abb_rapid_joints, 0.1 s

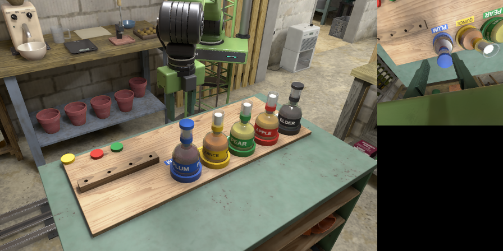R joints -1 53 55 0 72 -41, 1094 13 216, 1 0 -100, -67 75 0, 51. Torso joints 649. Base. Camera 1735 123 638, -81 -11 -58, -15 99 2
MoveAbsJ [-0.7,53.3,54.7,0.1,71.8,-41.0], vmax, fine, tool0;
g_MoveTo 50.7;
Set_torso [648.6];
Set_base [0.0,0.0,0.0];

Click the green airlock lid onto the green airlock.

MoveAbsJ [1.5,52.7,58.1,0.1,69.1,-43.3], vmax, fine, tool0;
g_MoveTo 57.2;
Set_base [0.1,-0.1,0.0];
